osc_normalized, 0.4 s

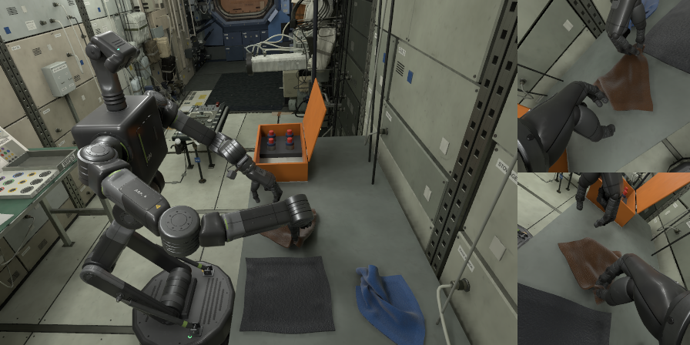R 562 -195 70, 0 0 -100, 11 99 -1, 0, tips 13 35 125, 23 50 125, 8 50 126, -10 43 56, -22 42 51. L 463 -33 90, 1 1 -100, -99 16 -1, 46, tips 15 -16 124, 24 -78 126, 6 -78 125, -10 -40 66, -22 -39 59. Base. Camera 531 -920 797, -8 83 -55, 100 5 -7

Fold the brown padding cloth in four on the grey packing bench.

[0.000, 0.000, 0.000, 0.000, 0.000, 0.000, 1.00, 0.000, 0.000, 0.000, 0.000, 0.000, 0.000, 0.000, 0.000, 0.000, 0.000, 0.000, 0.000, 0.000, 0.000, 0.000, 0.041, -0.265, -0.101, 0.005, -0.036, 0.272, 0.03, 0.000, 0.000, 0.000, 0.000, 0.000, 0.000, 0.000, 0.000, 0.000, 0.000, 0.000, 0.000, 0.000, 0.000, 0.000, 0.000, 0.000, 0.000]
